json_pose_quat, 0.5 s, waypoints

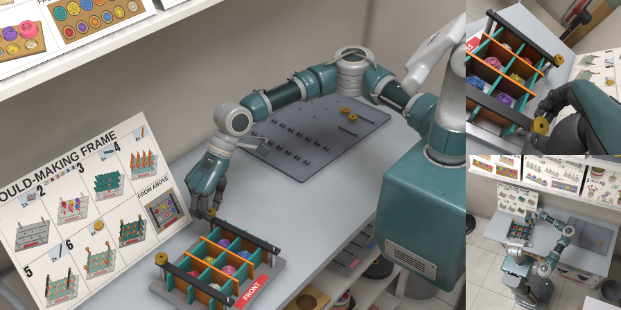R 493 150 94, 0 -1 -100, -5 100 -1, 18, tips 15 31 124, 24 64 125, 6 65 125, -9 41 57, -22 41 51. Base. Camera -220 868 1034, 53 -59 -61, -75 -66 -1
{"arm": {"position": [0.493, 0.150, 0.094], "rotation": [0.001, -0.023, 1.000, -0.007], "gripper": 0.018, "thumb": [0.015, 0.031, 0.124], "index": [0.024, 0.064, 0.125], "middle": [0.006, 0.065, 0.125], "ring": [-0.009, 0.041, 0.057], "little": [-0.022, 0.041, 0.051]}, "base": [0.000, 0.000, 0.000]}

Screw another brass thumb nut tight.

{"arm": {"position": [0.493, 0.151, 0.093], "rotation": [-0.002, 0.315, 0.949, -0.003], "gripper": 0.004, "thumb": [0.019, 0.066, 0.108], "index": [0.021, 0.046, 0.118], "middle": [0.006, 0.046, 0.117], "ring": [-0.010, 0.043, 0.056], "little": [-0.021, 0.041, 0.051]}}
